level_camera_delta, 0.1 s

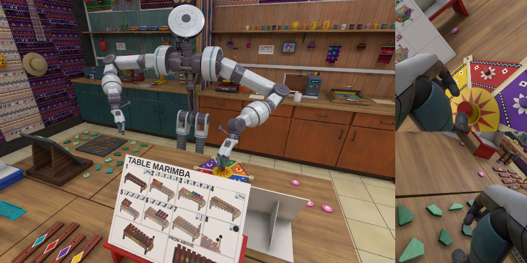R -538 620 1290, -1 100 -1, 37 0 -93, 31, tips 24 22 136, 24 94 137, 9 54 93. L 154 676 962, 0 100 1, 48 -1 88, 20, tips 24 -30 133, 25 -86 135, 8 -54 93. Base. Camera 1536, 0 43 90, 100 -1 0

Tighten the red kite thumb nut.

R500500500500500500499t500500500i500499499m500500500 L502500501499457499501t500500500i500500500m500500500 B500500500
